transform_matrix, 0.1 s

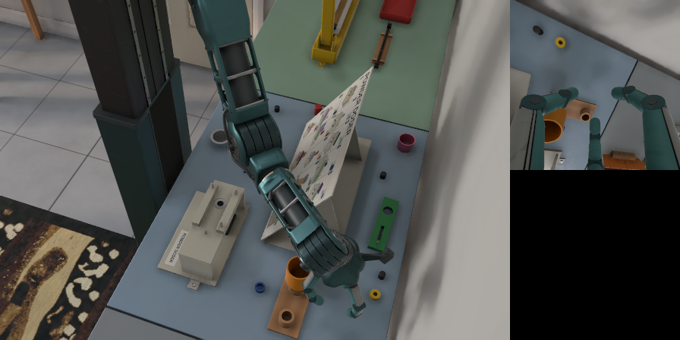R 452 -283 142, 16 -12 -98, -14 -99 9, 59, tips 0 -38 152, 33 19 153, -33 19 152. Base. Camera 452 -787 1159, -21 58 -78, 94 34 0
matrix: 0.978 -0.137 0.158 0.452 -0.119 -0.986 -0.115 -0.283 0.171 0.094 -0.981 0.142; gripper: 0.059; thumb: 0.000 -0.038 0.152; index: 0.033 0.019 0.153; middle: -0.033 0.019 0.152
base: 0.000 0.000 0.000

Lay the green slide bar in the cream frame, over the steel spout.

matrix: 0.986 0.021 0.166 0.466 0.040 -0.993 -0.112 -0.283 0.163 0.117 -0.980 0.138; thumb: 0.000 -0.038 0.153; middle: -0.033 0.019 0.153
